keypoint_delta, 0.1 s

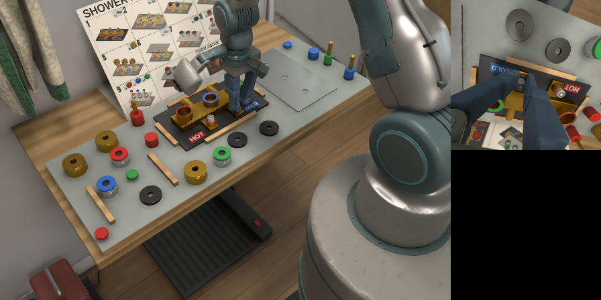R -1 708 818, -2 100 -2, -79 -3 -62, 14. Camera 773, -3 73 68, 100 4 0

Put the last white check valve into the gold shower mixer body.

R500500500512501510489500490
